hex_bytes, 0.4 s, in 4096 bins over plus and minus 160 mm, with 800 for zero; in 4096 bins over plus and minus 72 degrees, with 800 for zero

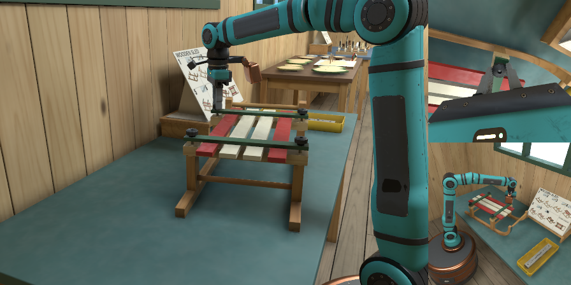R 11 287 1222, 0 100 0, -24 -1 97, 29. Camera 482, 0 33 95, 100 0 0

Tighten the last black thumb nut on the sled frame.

8077FD8007F38008007E6
